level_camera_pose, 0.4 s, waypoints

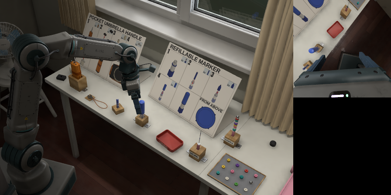R -29 933 1051, 21 97 -16, 5 -18 -98, 110. Camera 1887, 0 65 76, 100 0 0
R493733513521597484505482402110

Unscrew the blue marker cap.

R494737522510599489439497421110
